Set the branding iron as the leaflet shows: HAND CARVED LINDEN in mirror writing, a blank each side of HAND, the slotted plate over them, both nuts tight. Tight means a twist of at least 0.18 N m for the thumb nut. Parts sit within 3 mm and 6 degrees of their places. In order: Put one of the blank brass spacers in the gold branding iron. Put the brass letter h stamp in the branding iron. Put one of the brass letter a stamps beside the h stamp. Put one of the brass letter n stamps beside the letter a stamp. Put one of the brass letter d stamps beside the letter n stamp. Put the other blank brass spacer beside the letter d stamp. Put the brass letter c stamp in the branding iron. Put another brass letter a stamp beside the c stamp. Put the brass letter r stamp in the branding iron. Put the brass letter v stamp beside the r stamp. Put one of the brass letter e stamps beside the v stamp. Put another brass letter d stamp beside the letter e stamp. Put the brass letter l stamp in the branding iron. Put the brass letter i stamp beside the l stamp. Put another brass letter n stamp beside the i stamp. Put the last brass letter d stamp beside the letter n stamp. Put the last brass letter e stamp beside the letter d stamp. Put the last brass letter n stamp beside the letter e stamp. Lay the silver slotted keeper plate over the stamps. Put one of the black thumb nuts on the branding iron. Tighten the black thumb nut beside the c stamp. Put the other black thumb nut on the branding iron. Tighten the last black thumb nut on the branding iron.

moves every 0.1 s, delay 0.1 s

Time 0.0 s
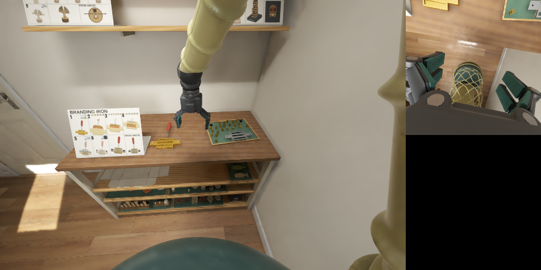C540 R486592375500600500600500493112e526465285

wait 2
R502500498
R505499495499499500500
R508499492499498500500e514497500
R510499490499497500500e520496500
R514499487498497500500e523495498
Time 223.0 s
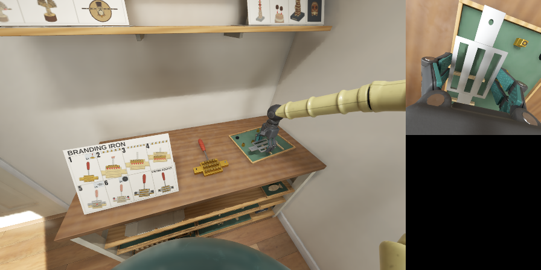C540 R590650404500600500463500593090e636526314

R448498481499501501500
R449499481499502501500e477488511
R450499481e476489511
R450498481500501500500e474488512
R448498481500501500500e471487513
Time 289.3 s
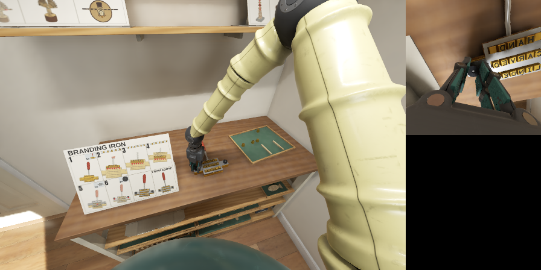C540 R488655366500600500592500462022e543497330

R499499500501558499500e459489482
R499499500501556499515
R499499500500540499509
R499499500500517500500
hold
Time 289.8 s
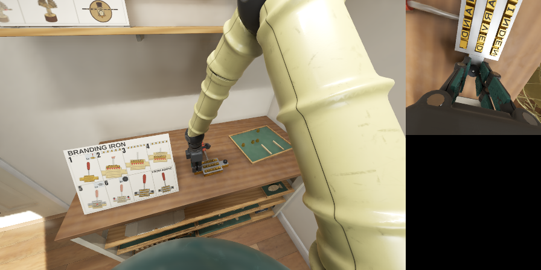C540 R488655366500600500519500402022e524492322

hold
hold
hold
hold
hold
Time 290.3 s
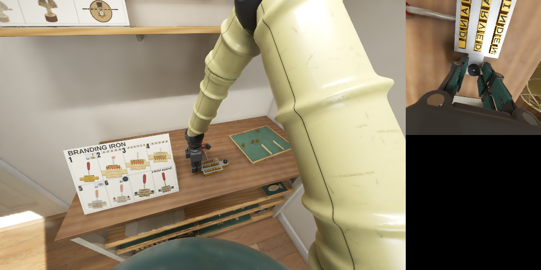C540 R488655366500600500517500401031e524491321

R500500500500483500500
R499500499500459500500
R500501500500446500500e534508516
R501501500500442500500
R501500500500442500500e540513518
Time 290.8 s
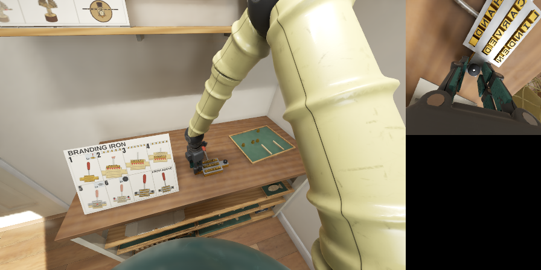C540 R488655366500600500562500422031e532493325

R500500500500443500500
R500500500500443500500e541518517
R500500500500443500500
R500500500500443500500e539523516
R499500500500442500500
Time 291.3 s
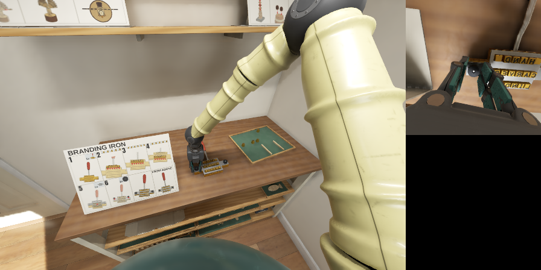C540 R488655366500600500598500519031e554501334

R499501500500443500500e534525514
R500500499500445500500
R500500499500446500500e527523510
R500500499500445500500
R500501500500445500500e522523508
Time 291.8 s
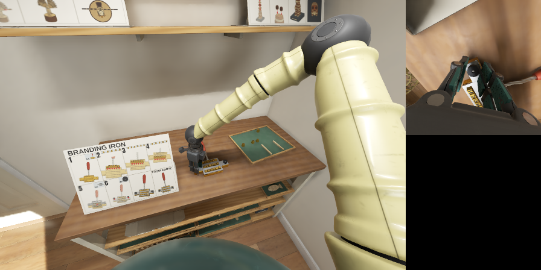C540 R488655366500600500531500595031e571514341

R500500500499447500500
R499500500499448500500e517520507
R499500500500448500500e515519506
R500501499500448500500
R500500500500447500500e513516504
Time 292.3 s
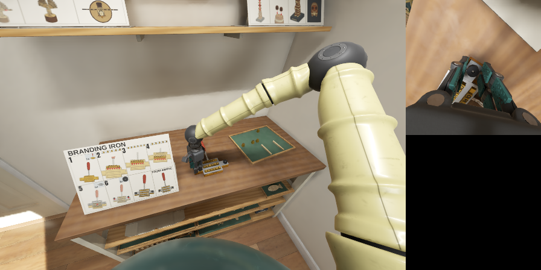C540 R488655366500600499436501577031e582525345

R500500500500447500500
R500500500500448500500e512516503
R500500499500448500500
R499500500500447500500e510514503
R499500500500448500500
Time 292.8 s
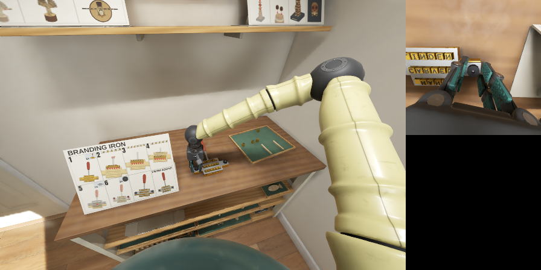C540 R488655366500600500401500489031e588533347

R500501500499448500500e509513502
R500500499499447500500
R500500499500456500481e508510501
R499499500500476500500
hold
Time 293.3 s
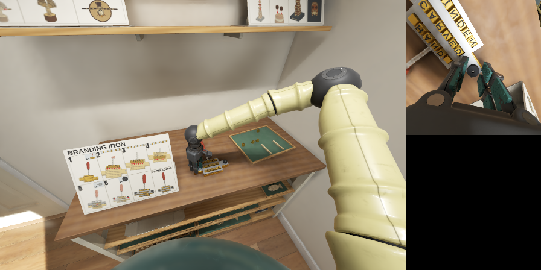C540 R488655366500600500450500413031e592539348

hold
hold
hold
R499500500500522500500
R499500500500544500500e495491499
R499500500500552500500
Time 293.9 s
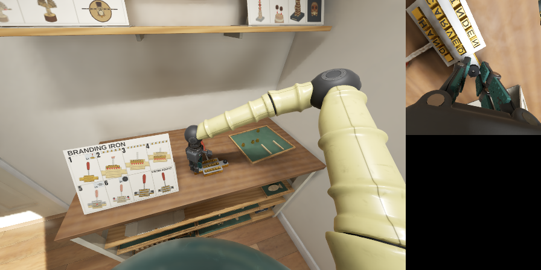C540 R488655366500600500445500417023e591539348

R499500500501552500500e493489498
R499500500501552500500
R499500500501553500500e491488498
R499500500500553500500
R499500500500552500500e489486497
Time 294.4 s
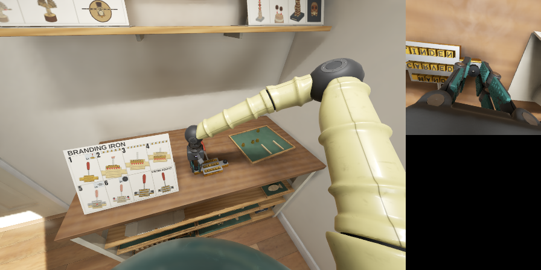C540 R488655366500600500400500500023e588533347

R499500500501552500500
R499500500501553500500e487484496
R499500500500553499500
R499500500500552500500e485484496
R499500500500552500500
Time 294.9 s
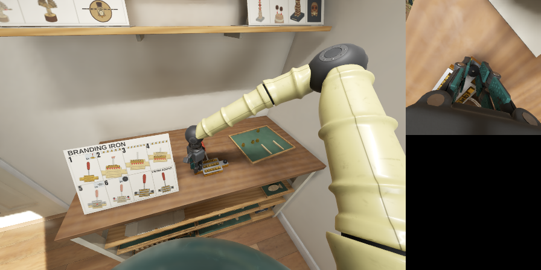C540 R488655366500600500445500583023e581524345

R499500500500553500500e481481494
R499500500500554499500e479480493
R499500500500555499500e476479492
R499500500500556499500e474478491
R499500500501556500500
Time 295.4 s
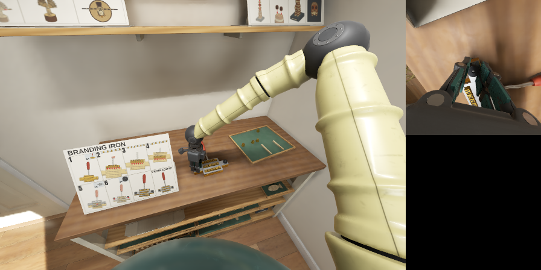C540 R488655366500600499541501591022e571514341

R499500500501557500500e468476488
R499500500500557499500
R499500500500558499500e462478486
R499500500500558499500
R499500500501558499500
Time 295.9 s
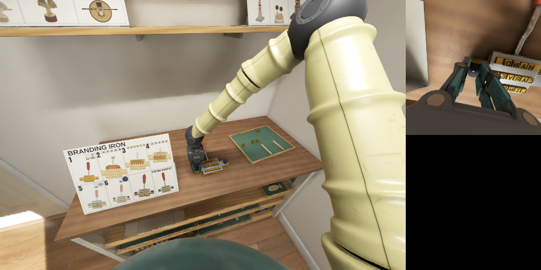C540 R488656366500600499600500508022e554502335

R499500500501557499500e457482482
R499499500501557499500
R499499500500557500500
R499499500500558499514e461491483
R499499500500543499509
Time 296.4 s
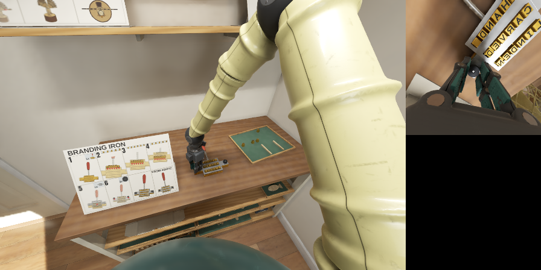C540 R488656366499600499554500416022e533494326

R499499500501518500500
R501500500500489500500
R501500500500462500500
R500501500500447500500e534508516
R500501500500442500500
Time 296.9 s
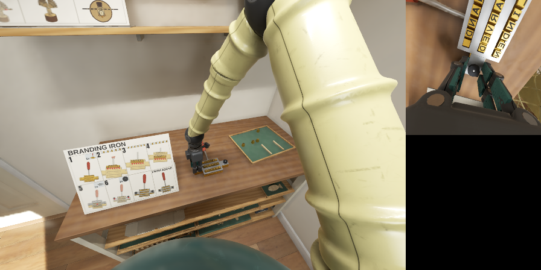C540 R488655366500600500542500409032e530493324

R500500500500442500500e540514518
R500500500500443500500
R500500500500443500500e541519517
R500500500500443500500
R500500500500443500500e538523515
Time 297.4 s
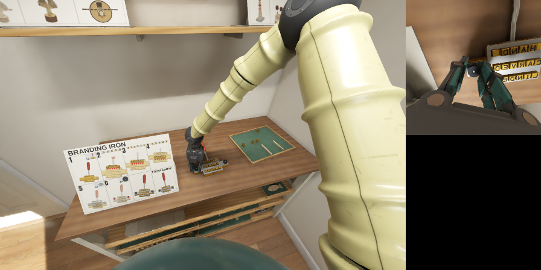C540 R488656366500600500600500496032e551501334

R500500500500442500500
R500501500500443500500e533525513
R500501499500444500500
R500500499500446500500e526522509
R500500500500445500500
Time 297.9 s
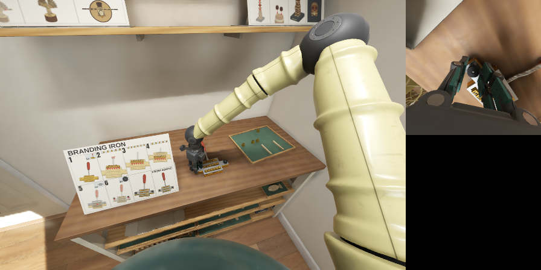C540 R488656366500600500551500586032e570513341

R500500500500446500500e521522508
R500500500500447500500
R500501499500447500500e516520506
R499500499500448500500
R500500500500448500500e514517504
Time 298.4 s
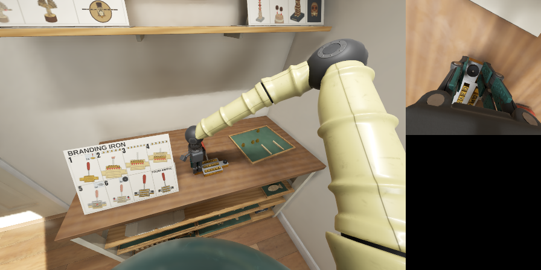C540 R488656366500600500454500589032e581524345

R500500500500448500500e513518504
R500501500500447500500e511517504
R499500500500447500500e510514503
R499500500500448500500e509514503
R500500499500448500500e508515503
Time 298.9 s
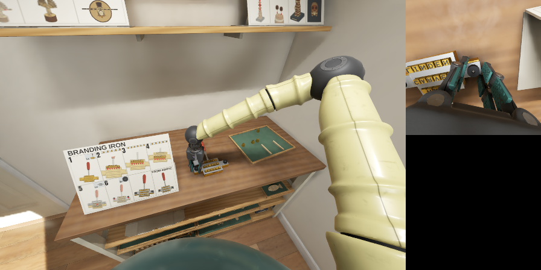C540 R488656366500600500401500511032e587533347

R500500500500448500500
R500500500500448500500e507512502
R500500499499448500500
R500500500499454500480e505512502
R500500501500474500500
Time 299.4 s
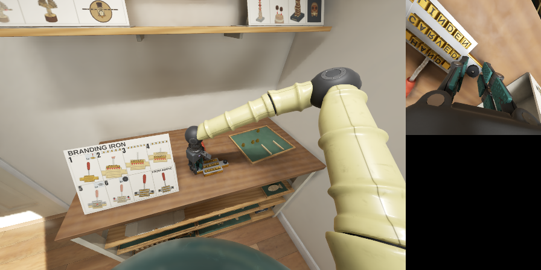C540 R488656366500600500436500423032e592539348

hold
R500500500501499500500
hold
hold
R500500500500522500500e497495499
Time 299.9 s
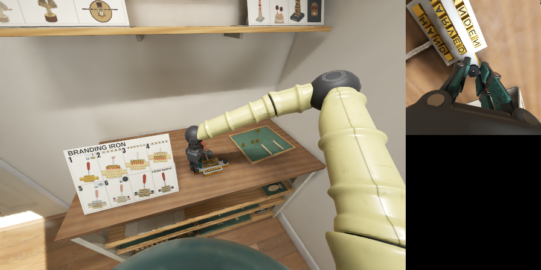C540 R488656366500600500456500410023e593541348

R500500500500544500500e494492499
R499500500500552499500e493490499
R499500500500552499500
R499500500500552500500e491487498
R500500499501552500500e492489498
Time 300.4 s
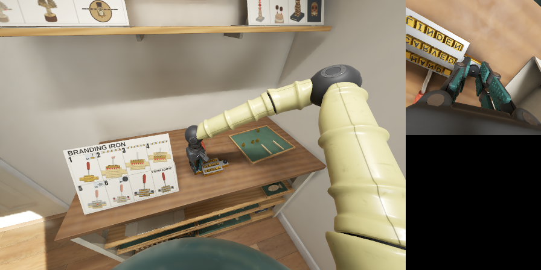C540 R488656366500600499408500462023e589536348

R500500499501553500500
R499500499500553500500e489486497
R499500499500553499500e489487498
R499500500500552499500
R499500500500552500500e486484496
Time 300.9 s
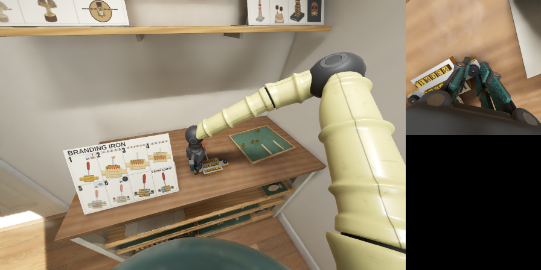C540 R488656366500600500417500556023e585529346

R499500500500553500500
R499500500500553500500e484483495
R499500500500553500500e483483495
R499500500500554499500e480481494
R499500500500555499500e477479493
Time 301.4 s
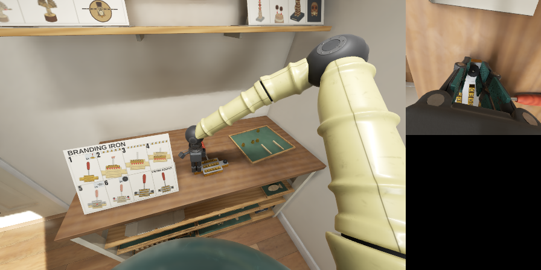C540 R488656366500600500501500600023e577520344

R498500500501555499500
R498500500501556500500e472477491
R499500500501556500500
R499500500500557500500e466477487
R499500500500558499500e463478486
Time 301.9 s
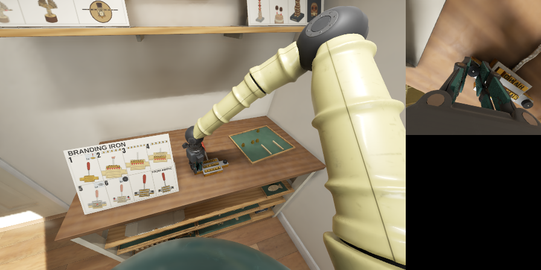C540 R488656366500600500587500549023e563508339

R499500500501558499500
R499500500501557499500e458479483
R499500500501557499500
R499500501500558499500
R499500500500558499500e459487483
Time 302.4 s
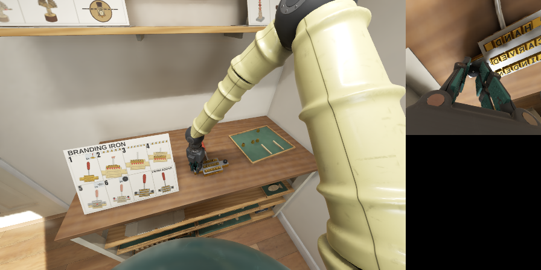C540 R488656366500600500584500446023e543497331

R499499500501557499514
R499499501501542499508
R499499501500519499500
hold
hold
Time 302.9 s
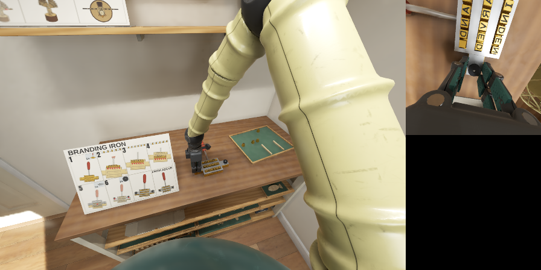C540 R488656366500600500517500401031e527492324

R501500499500484500500e511502505
R500500499500462500500
R500501500500447500500e536509516
R501501501500443500500
R500500500500443500500e541515518
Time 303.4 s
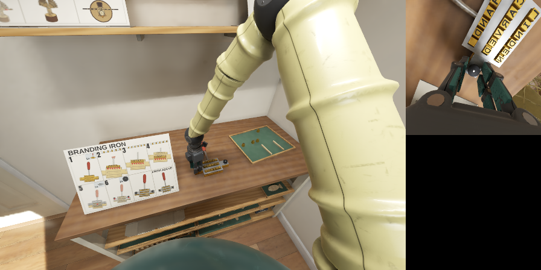C540 R488656366501600500561499420031e536495328

R499499499500443500500
R500500499499443500500
R500501500499443500500e540523516
R500501501500443500500
R500500500500443500500e535524513
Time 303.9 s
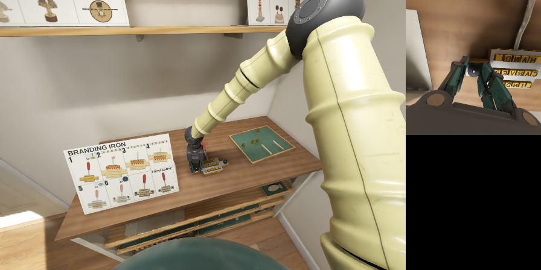C540 R488656366501600500599500516031e557504337

R499500499500444500500
R500501499499445500500e528523511
R500500500499446500500
R500500500500446500500e523521508
R500500499500446500500
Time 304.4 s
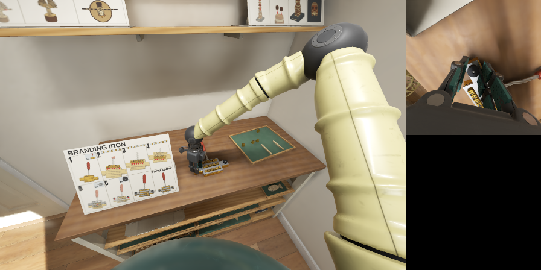C540 R488656366501600500535500594031e573517342

R500500499499447500500e518520506
R499500500500448501500
R499501500500448501500e515517504
R500500500500448500500e514518504
R500500500500448500500
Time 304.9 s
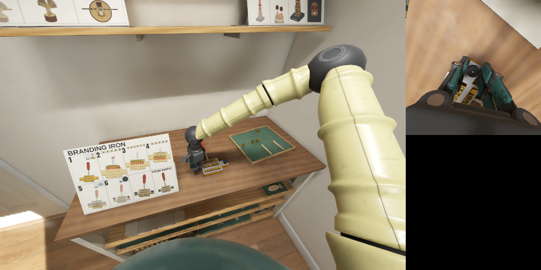C540 R488656366500600500440500580031e583527345

R500500500500448500500e509516504
R500501500500448500500
R500500500500448500500e509514503
R500500499500448500500
R500500500500448500500e508513502
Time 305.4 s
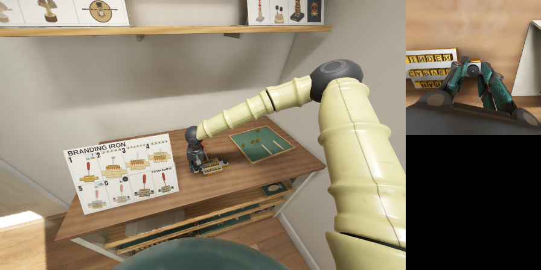C540 R488656366500600500400500494031e589535347

R499500500499448500500
R500500500499449500500e507513502
R499500500500455500481
R500501499500474500500
R500500499500491500500
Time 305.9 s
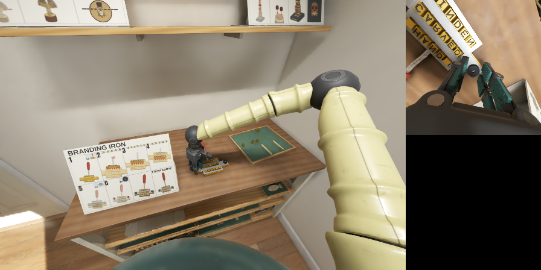C540 R488656366500600500446500416030e592541348

hold
hold
R499500500500501500500
hold
hold
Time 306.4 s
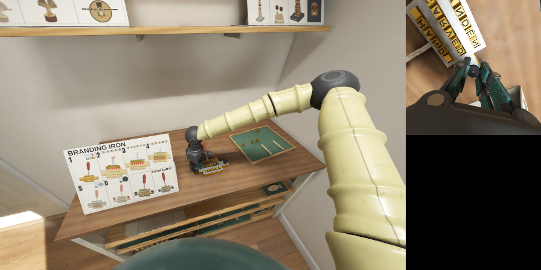C540 R488656366500600500452500412022e592541348

R499500500500521500500e499499500
R499500500500543500500
R499500500500551500500e494492499
R499500500501551500500
R499500500501551500500e493489498
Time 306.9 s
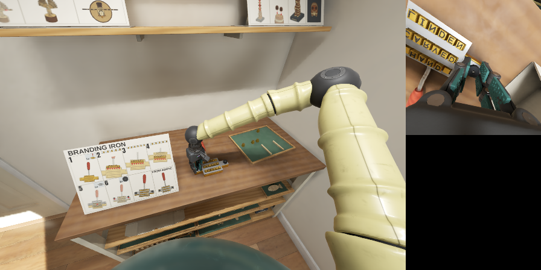C540 R488656366500600500411500454022e591539348

R499500500500551500500
R499500500500552500500e491488498
R499500500500552499500e490487498
R499500500500553499500e489487498
R499500500500553499500
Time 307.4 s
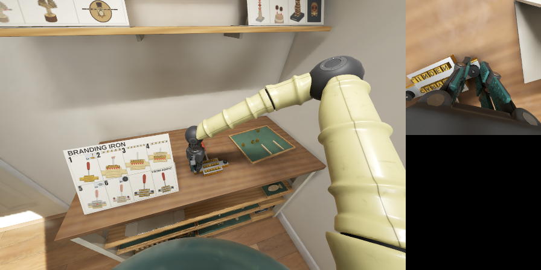C540 R488656366500600500412500548022e587532347

R499500500500553499500e486483496
R499500500501554499500e486484496
R499500500501554499500
R499500500500553500500
R499500500500553500500e482481494
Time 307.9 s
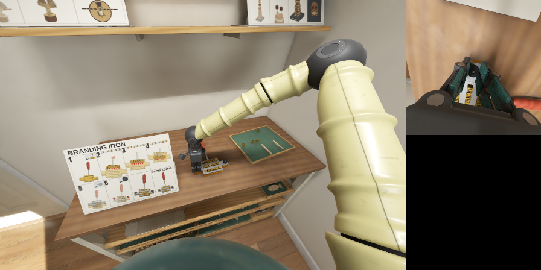C540 R488656366500600500493500600022e579523345

R499500500500554500500e481481494
R499500500500556500500e477478492
R499500500501557499500e474478491
R499500500500556499500
R499500500500556500500
